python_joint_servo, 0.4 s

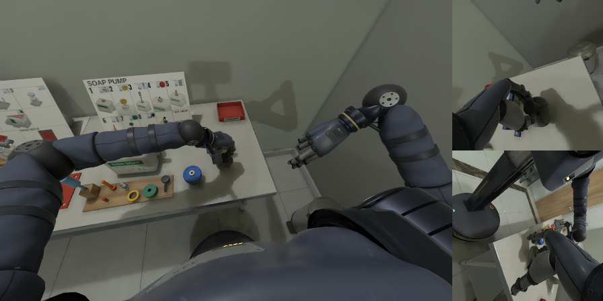R joints -17 58 35 125 111 -102 -91, 313 -340 1003, 31 14 -94, -41 91 0, 96, tips 15 -12 123, 24 105 124, 6 106 125, -10 40 66, -21 39 60. L joints 77 18 -95 103 62 -49 24, 439 -103 904, -1 0 -100, -35 94 1, 24, tips 15 -27 124, 24 -66 125, 6 -65 125, -10 -42 57, -22 -41 52. Torso joints 715. Base. Head -16 55. Camera 120 -20 1415, 55 -16 -82, -27 -96 0
right.servo_j([-0.302, 1.004, 0.618, 2.178, 1.941, -1.776, -1.593])
right.gripper.move(0.096)
right.move_thumb(0.015, -0.012, 0.123)
right.move_index(0.024, 0.105, 0.124)
right.move_middle(0.006, 0.106, 0.125)
right.move_ring(-0.010, 0.040, 0.066)
right.move_little(-0.021, 0.039, 0.060)
left.servo_j([1.336, 0.306, -1.667, 1.799, 1.074, -0.859, 0.411])
left.gripper.move(0.024)
left.move_thumb(0.015, -0.027, 0.124)
left.move_index(0.024, -0.066, 0.125)
left.move_middle(0.006, -0.065, 0.125)
left.move_ring(-0.010, -0.042, 0.057)
left.move_little(-0.022, -0.041, 0.052)
torso.move(0.715)
base.move(0.000, 0.000, 0.000)
head.move(-0.276, 0.961)

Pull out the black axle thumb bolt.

right.servo_j([-0.303, 1.003, 0.619, 2.177, 1.940, -1.777, -1.596])
right.move_index(0.023, 0.106, 0.124)
left.servo_j([1.209, 0.171, -1.596, 1.890, 0.582, -1.430, 1.321])
left.gripper.move(0.009)
left.move_thumb(0.018, -0.044, 0.120)
left.move_index(0.023, -0.057, 0.123)
left.move_middle(0.006, -0.058, 0.122)
left.move_ring(-0.010, -0.043, 0.056)
left.move_little(-0.021, -0.041, 0.052)
